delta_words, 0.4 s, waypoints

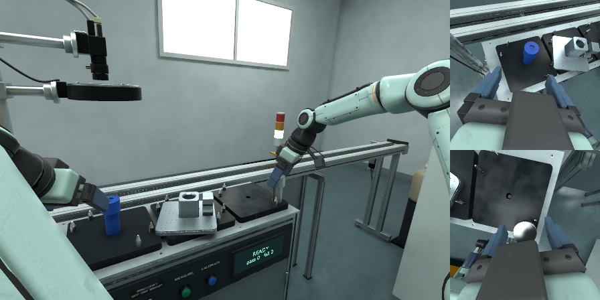R 187 282 715, -32 92 23, 59 0 81, 80. L -286 225 407, -3 68 74, 100 0 3, 94. Camera 1233, 1 25 97, 100 -3 0

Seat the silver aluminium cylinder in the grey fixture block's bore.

R down 1 close 40 L right 0
